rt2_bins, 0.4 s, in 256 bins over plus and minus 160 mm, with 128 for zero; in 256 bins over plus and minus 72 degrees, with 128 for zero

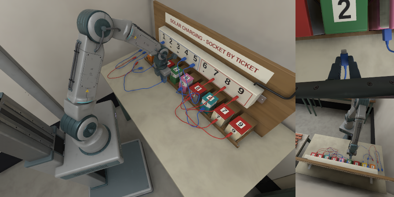R 508 267 74, 8 3 -100, 31 -95 0, 16. Base. Camera 314 -368 784, 7 60 -80, 96 -25 -10

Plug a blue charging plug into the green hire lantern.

0 148 130 115 128 128 128 254 128 128 128
